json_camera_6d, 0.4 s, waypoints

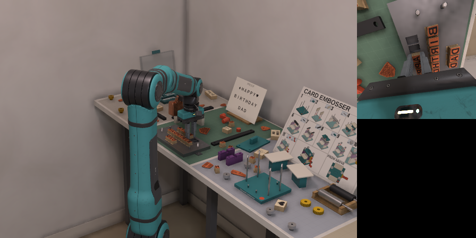R 52 68 2449, -1 91 42, -82 23 -52, 19. Camera 1904, 0 -91 -41
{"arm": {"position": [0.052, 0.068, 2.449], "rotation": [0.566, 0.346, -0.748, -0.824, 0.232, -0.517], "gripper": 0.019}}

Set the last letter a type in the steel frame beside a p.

{"arm": {"position": [0.052, 0.069, 2.449], "rotation": [0.566, 0.346, -0.748, -0.824, 0.231, -0.517], "gripper": 0.029}}
